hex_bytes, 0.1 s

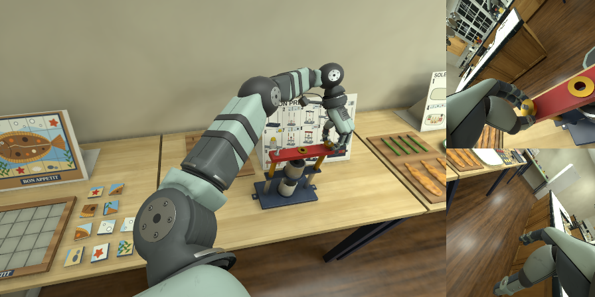R 444 371 -118, 0 100 0, 100 0 0, 81, tips 13 -8 103, 20 86 105, 5 88 106, -9 34 55. L 336 432 434, 0 100 0, -51 0 86, 20, tips 12 -21 104, 21 -57 106, 4 -52 105, -9 -36 47. Base. Head 65 46. Camera 1553, 0 72 69, 100 0 0

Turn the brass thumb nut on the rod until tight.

8008008008008008000008008008008008008008008008008008008008018037FC8097EB7DEBE27F380F8008067EF8007FF7E4801800800800800800800800800
